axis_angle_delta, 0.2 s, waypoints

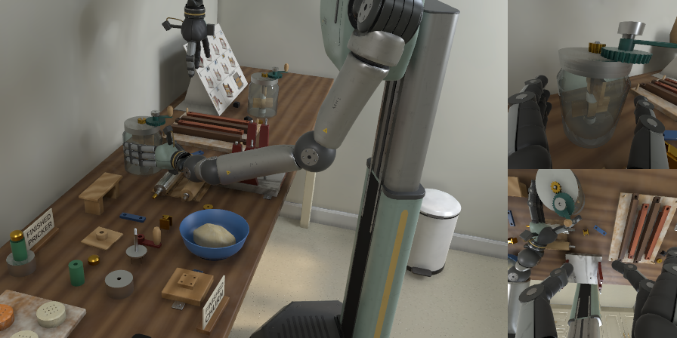R 478 -223 317, 1 0 -100, -20 -98 0, 59, tips 0 -39 145, 23 103 129, 0 38 147, -23 102 129. L 610 -144 93, 61 -79 -9, -79 -61 1, 126, tips 0 76 145, 23 -74 147, 0 -73 147, -23 -73 146. Base. Camera 475 1311 792, -11 -88 -47, -99 10 6

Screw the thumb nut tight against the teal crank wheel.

right position: 0.0 0.0 0.0; rotation: -0.35 0.92 -0.15 0.3; gripper: 5.9; thumb: 0.0 0.0 0.0; index: 0.0 0.0 0.0; middle: 0.0 0.0 0.0; ring: 0.0 0.0 0.0
left position: -1.8 2.5 0.8; thumb: 0.0 0.0 0.0; index: 0.0 0.0 0.0; middle: 0.0 0.1 0.0; ring: 0.0 -0.1 0.0
base: 0.0 0.0 0.0
